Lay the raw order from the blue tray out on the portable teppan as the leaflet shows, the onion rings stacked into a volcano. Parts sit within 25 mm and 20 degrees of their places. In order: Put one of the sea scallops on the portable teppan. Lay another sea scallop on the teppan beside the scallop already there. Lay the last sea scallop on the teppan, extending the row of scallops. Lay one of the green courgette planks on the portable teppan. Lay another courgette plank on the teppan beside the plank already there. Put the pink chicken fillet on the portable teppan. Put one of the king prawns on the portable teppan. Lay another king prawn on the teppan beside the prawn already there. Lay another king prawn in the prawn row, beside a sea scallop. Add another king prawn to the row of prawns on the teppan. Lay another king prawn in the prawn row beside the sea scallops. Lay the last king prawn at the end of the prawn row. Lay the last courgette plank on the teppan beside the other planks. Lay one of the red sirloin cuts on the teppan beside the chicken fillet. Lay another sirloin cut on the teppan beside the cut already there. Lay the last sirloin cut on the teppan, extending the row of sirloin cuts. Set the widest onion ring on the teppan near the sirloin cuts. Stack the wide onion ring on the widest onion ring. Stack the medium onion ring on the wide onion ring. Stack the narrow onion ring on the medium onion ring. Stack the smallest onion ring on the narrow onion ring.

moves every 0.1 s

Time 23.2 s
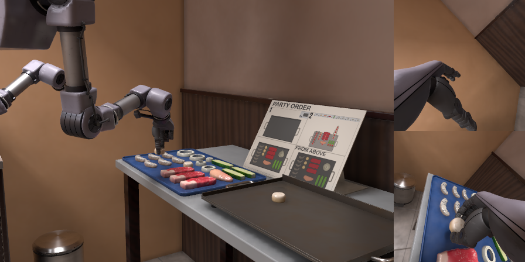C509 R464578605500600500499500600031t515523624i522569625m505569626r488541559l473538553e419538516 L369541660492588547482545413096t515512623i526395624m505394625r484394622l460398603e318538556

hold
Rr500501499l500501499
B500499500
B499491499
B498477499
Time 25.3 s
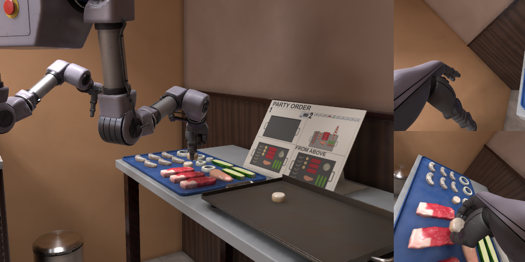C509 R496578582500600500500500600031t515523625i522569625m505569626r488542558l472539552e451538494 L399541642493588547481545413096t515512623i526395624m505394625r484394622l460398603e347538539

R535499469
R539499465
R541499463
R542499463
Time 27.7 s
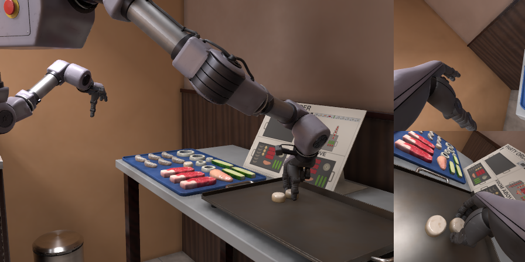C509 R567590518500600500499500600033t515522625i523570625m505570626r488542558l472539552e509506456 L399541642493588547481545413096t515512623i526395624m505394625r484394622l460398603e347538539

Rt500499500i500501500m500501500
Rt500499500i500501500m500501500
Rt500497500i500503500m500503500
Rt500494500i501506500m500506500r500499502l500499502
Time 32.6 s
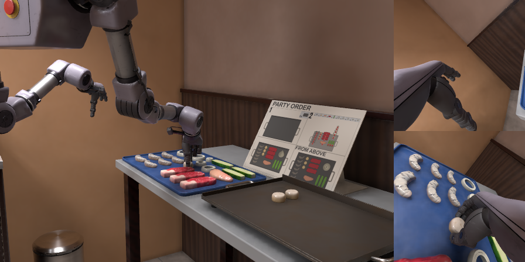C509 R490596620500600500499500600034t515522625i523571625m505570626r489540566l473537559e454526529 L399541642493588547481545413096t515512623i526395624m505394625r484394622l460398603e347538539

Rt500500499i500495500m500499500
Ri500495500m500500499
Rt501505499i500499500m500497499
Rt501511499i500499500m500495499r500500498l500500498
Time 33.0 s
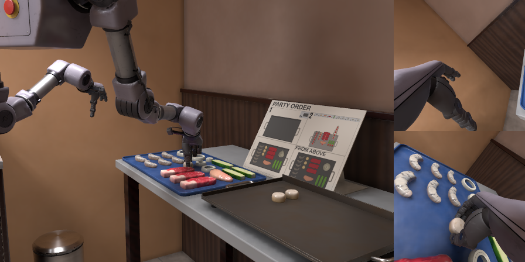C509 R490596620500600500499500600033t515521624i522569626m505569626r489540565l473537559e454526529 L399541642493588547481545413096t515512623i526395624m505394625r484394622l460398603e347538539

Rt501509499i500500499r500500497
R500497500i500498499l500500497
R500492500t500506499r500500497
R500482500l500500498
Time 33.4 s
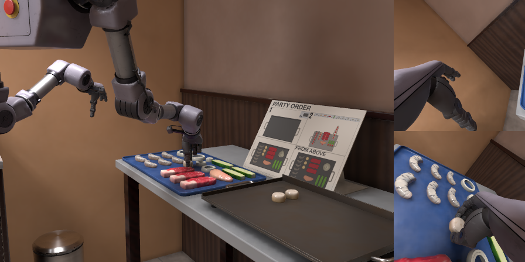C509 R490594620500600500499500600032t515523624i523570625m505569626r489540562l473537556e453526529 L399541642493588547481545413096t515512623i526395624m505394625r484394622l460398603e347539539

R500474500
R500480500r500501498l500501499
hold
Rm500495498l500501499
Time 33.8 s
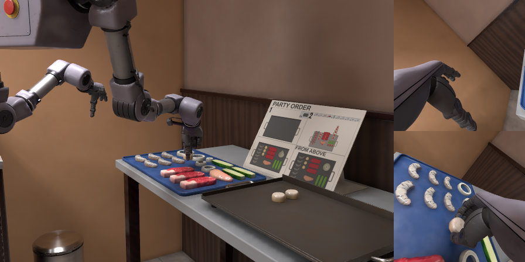C509 R490587620500600500499500600032t515523624i523570625m505569626r488541560l473538555e452527528 L399541642493588547481545413096t515512623i526395624m505394625r484394622l460398603e347538539

Rl500501499
R501498500
R504490496t500507499l500500499
R509481490
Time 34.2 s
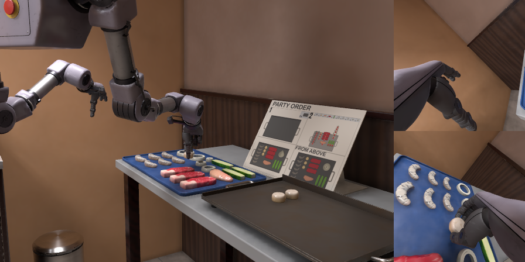C509 R491584619500600500499500600031t515523624i522569625m505569626r488541559l473539554e452527527 L399541642493588547481545413096t515512623i526395624m505394625r484394622l460398603e347538539

R519479480
R528483471r500501499
R534489464t501508499i500497500l500501499
R537493461m500495498r500501499
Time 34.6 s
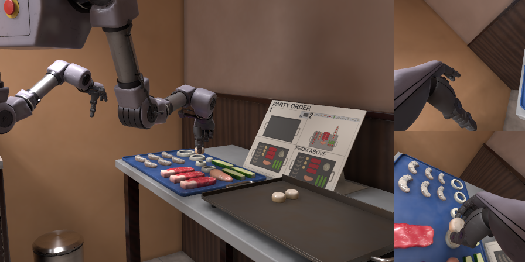C509 R503578606500600500499500600031t515523625i522569625m505569626r488542559l472539553e458531518 L399541642493588547481545413096t515512623i526395624m505394625r484394622l460398603e347538539

R537497461r500500499
R537499460
R538499460
R538499460
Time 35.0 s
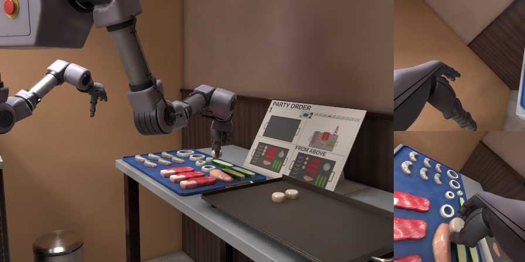C509 R519577589500600500499500600031t515523625i522569626m505569625r488542558l472540553e471533503 L399541642493588547481545413096t515512623i526395624m505394625r484394622l460398603e347538539

R538499460
R537499460
R538499460
R537499460
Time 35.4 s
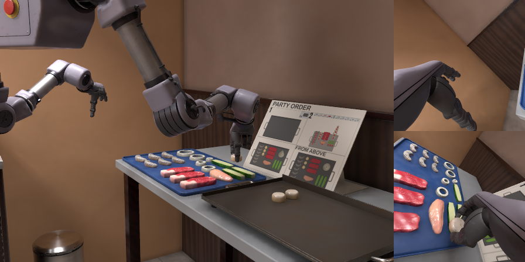C509 R535577572500600500499500600031t515523625i522569626m505569625r488542558l472540553e486529486 L399541642493588547481545413096t515512623i526395624m505394625r484394622l460398603e347538539

R537499461
R537499461
R537499461
R538499459
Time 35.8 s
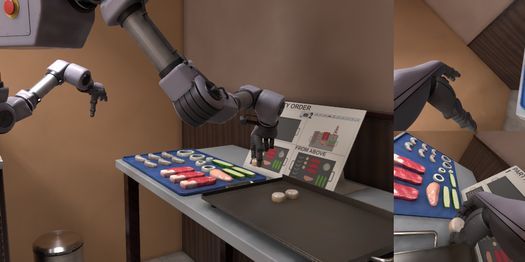C509 R551576555500600500499500600031t515523625i522569626m505569625r488542558l472540553e499520471 L399541642493588547481545413096t515512623i526395624m505394625r484394622l460398603e347538539

R537499460
R537500461
R537502461
R536504462
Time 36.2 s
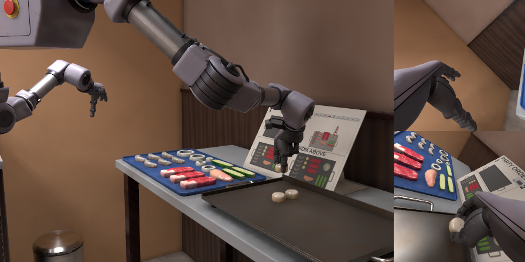C509 R566577538500600500499500600031t515523625i522569626m505569625r488542558l472540553e509509463 L399541642493588547481545413096t515512623i526395624m505394625r484394622l460398603e347538539

R534508463t499508498m500495499
R530512467
R522518477
R514522486
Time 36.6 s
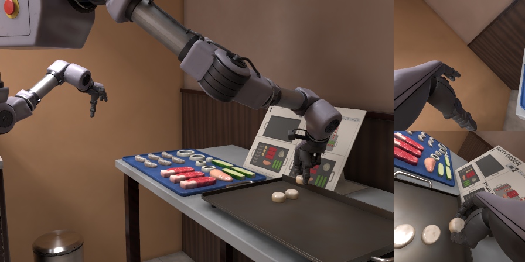C509 R578583525500600501499499600031t514523624i522569626m505569626r488542558l472540553e513505466 L399541642493588547481545413096t515512623i526395624m505394625r484394622l460398603e347538539

R505521494
R501518498
R500512500t502508499
R500508501t501506499i500498499m500496498
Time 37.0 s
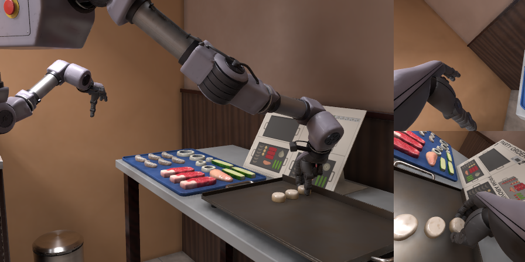C509 R578590524500600500499500600031t514523624i522569626m505569626r488542558l472540553e513507474 L399541642493588547481545413096t515512623i526395624m505394625r484394622l460398603e347539539

Rt500502500i500499500m500499500
R500502500t499500500i500501500m500501500
Rt499499500
R500501500i500501500m500501500
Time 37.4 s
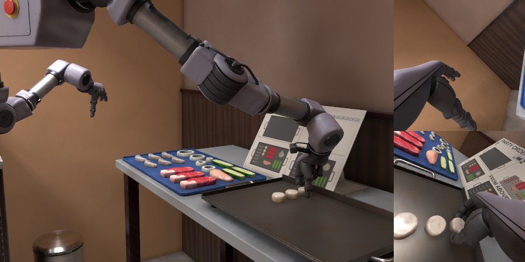C509 R578590524500600500499500600034t513522625i523570626m505571626r488542558l472540553e513507475 L399541642493588547481545413096t515512623i526395624m505394625r484394622l460398603e347538539

Rt500499500i500501500m500501500
Rt500497500i500503500m500503500
Rt501494500i501506500m500507500r500499502l500499502
Rt501495500r500499505l500499504
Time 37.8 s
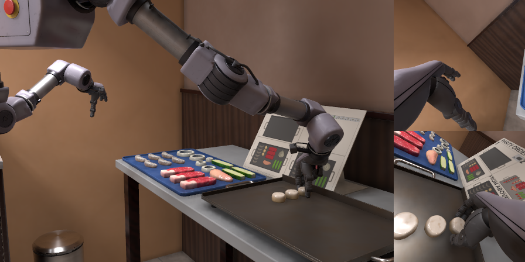C509 R578590524500600500499500600043t514518625i523575626m505575626r488541559l473539554e513507476 L399541642493588547481545413096t515512623i526395624m505394625r484394622l460398603e347538539

Rt501498500m500503500r500499506l500499504
Rr500499505l500499504
R500492500r500499503l500499503
R500480500r500499502
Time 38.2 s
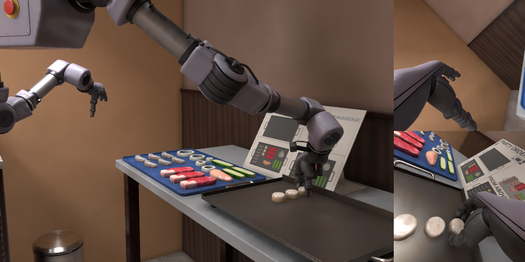C509 R578588525500600500499500600045t514517625i523577626m505577626r489540565l473538559e513507474 L399541642493588547481545413096t515512623i526395624m505394625r484394622l460398603e347539539

R497473506500504500500
R492474516500509500500t501502500i500499500m500498500r500500501l500500501
R484481529500513500500t501504500i500496500m500496500
R479490540500516500500t501505499i500497499m500497499r500501500l500500499
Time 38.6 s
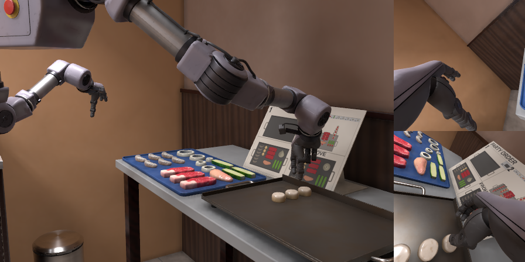C509 R574579533500600499513501599040t515519625i523574626m505574626r489540566l473538560e511506463 L399541642493588547481545413096t515512623i526395624m505394625r484394622l460398603e347538539

R477496545501517500500t500501500i500499500l500500499
R476497546501517500500t499500500i500499500m500499500l500500501
R477497546501517500500t500504500i500498500m500497500r500500499l500499500
R478497546500518500500t500501500i500499500m500499500r500499500l500500501
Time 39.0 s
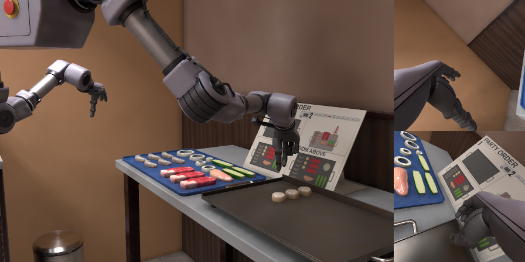C509 R564577553500600500538500593035t515522624i523572625m505572625r489541565l473537559e502518470 L399541642493588547481545413096t515512623i526395624m505394625r484394622l460398603e347539539

R477497547500518500500
R476497546500518500500r500500501
R477499544500517499500
R477502545500517499500
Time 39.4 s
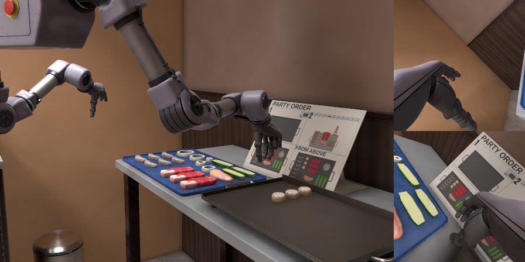C509 R554576572500600501561500580036t515521624i523573625m505572625r489540566l473538560e489528489 L399541642493588547481545413096t515512623i526395624m505394625r484394622l460398603e347539539

R478507543500517500500
R480512540500518500500
R484518533499517499500
R487522526499515499500
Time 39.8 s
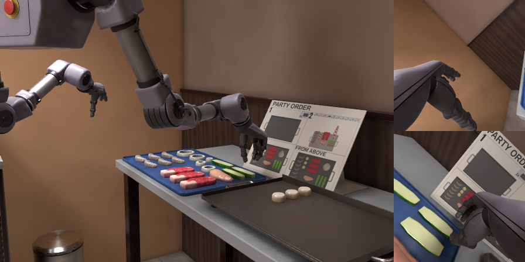C509 R547582588500600500579500562036t515521624i523573625m505572625r489540566l473538560e477530509 L399541642493588547481546413096t515512623i526395624m505394625r484394622l460398603e347539539

R491525517500511499500
R494525509500507500500
R497518503500503500500
R500508501
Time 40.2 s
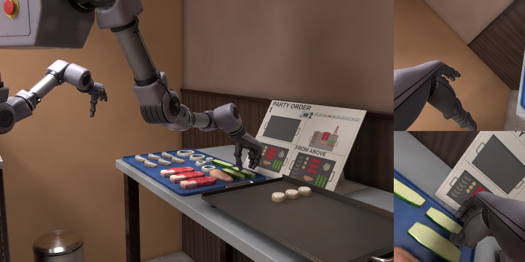C509 R544591592500600500584500554036t515521624i523573625m505572625r489540566l473538560e473528517 L399541642493588547481545413096t515512623i526395624m505394625r484394622l460398603e347539539

hold
hold
R494503507500501500500
R490506513t500502500i500498500m500499500
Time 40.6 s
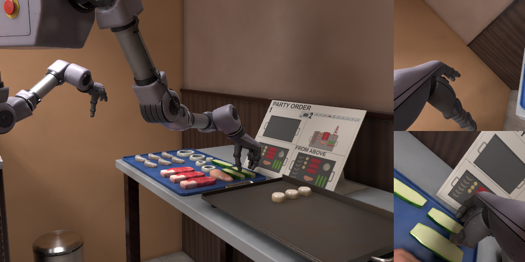C509 R543592594500600500584500554036t515521624i523573625m505572625r489540566l473538560e473527518 L399541642493588547481545413096t515512623i526395624m505394625r484394622l460398603e347538539

R491508511t500505500i500495500m500495500
R497509504
R500508499t500505500i500495500m500495500
R500506499t500504500i500495500m500501500
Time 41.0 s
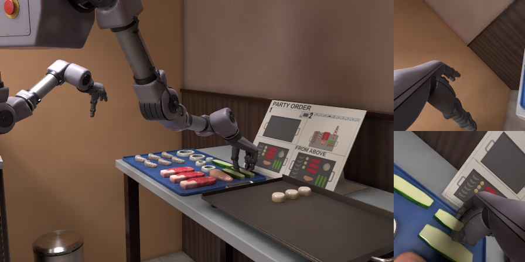C509 R542595596500600500584500554026t515527624i522567625m505567625r489540566l473538560e472526521 L399541642493588547481545413096t515512623i526395624m505394625r484394622l460398603e347538539

R500503500t500501500i500495500
Rt500501500i500499500m500499500
Rt501506498i500498499m500496499r500500498l500500498
Rt501509498i500498499m500495499r500500497
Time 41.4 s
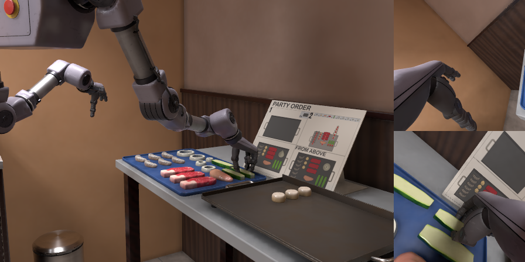C509 R542595596500600500584500554025t515527624i522566625m505567625r489540565l473538559e472526521 L399541642493588547481545413096t515512623i526395624m505394625r484394622l460398603e347538539

Ri500497499r500500497l500500497
R500500500i500496499r500500497
R500497500r500500497l500500498
R500492500r500500497l500500498
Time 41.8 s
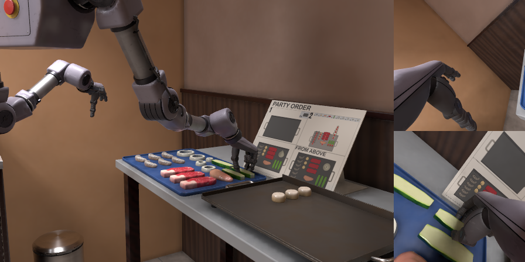C509 R542595596500600500584500554024t515528624i522566625m505567625r489540561l473538556e472526521 L399541642493588547481545413096t515512623i526395624m505394625r484394622l460398603e347539539

R500482500
R500471501r500501497l500500498
R501464501
R501462500
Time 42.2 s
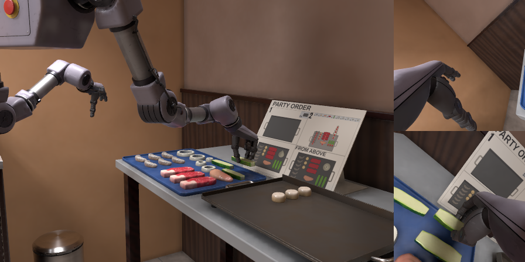C509 R542582596500600500584500554024t515528624i522566625m505567625r488541558l473538554e471528519 L399541642493588547481545413096t515512623i526395624m505394625r484394622l460398603e347538539

R500475500r500501499l500501499
hold
hold
R500500500m500496499l500501499
B500500499
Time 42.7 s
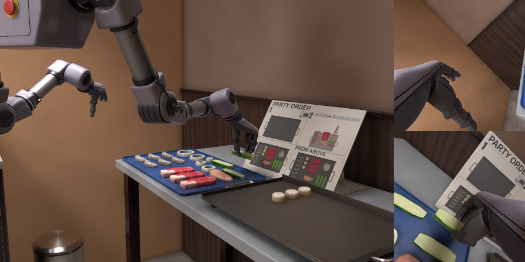C509 R542578596500600500584500554024t515528624i522566625m505567625r488542557l473539553e471528518 L399541642493588547481545413096t515512623i526395624m505394625r484394622l460398603e347538539

B496493491
B490480477
B482466462
B477456450
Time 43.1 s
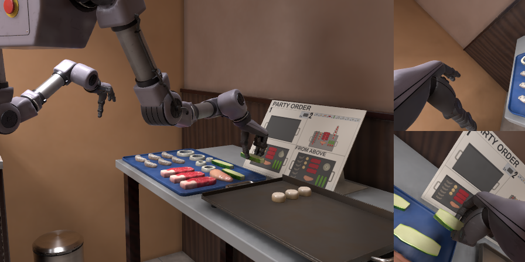C509 R552578580500600500587500549024t515528624i522566625m505566625r488542557l472539552e477528506 L412541635496588548476545414096t515512623i526395624m505394625r484394622l460398603e354538535

B473451443
B474451444
B477457451
B482467462
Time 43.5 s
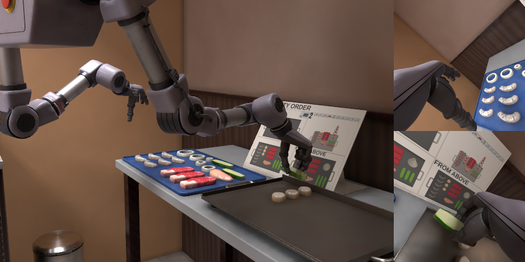C509 R576578533500600500594500534024t515528624i522566625m505566625r488542557l472539552e489528473 L446541610503588548463545419096t515512623i526395624m505394625r484394622l460398603e373539521

B489480476
hold
hold
hold
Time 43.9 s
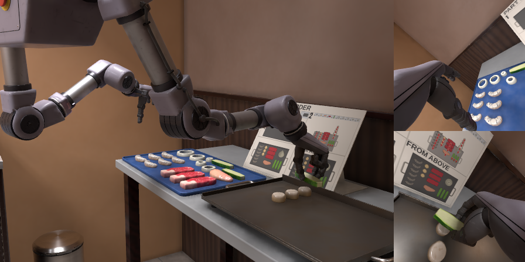C509 R580578522500600500595500530024t515528624i522566625m505566625r488542557l472539552e491528464 L454541603505588548459546421096t515512623i526395624m505394625r484394622l460398603e377539517

hold
hold
hold
hold
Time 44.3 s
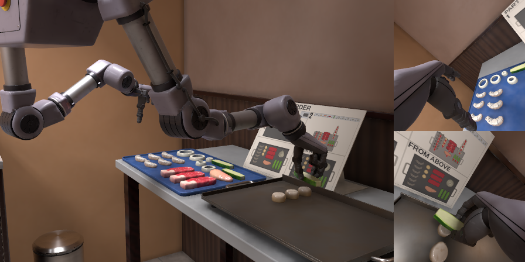C509 R579578522500600500595500530024t515528624i522566625m505566625r488542557l472539552e491528465 L453541603505588548459545421096t515512623i526395624m505394625r484394622l460398603e376538517

hold
R500499492500496500500
R500498484500491500500
R500499475500486500500
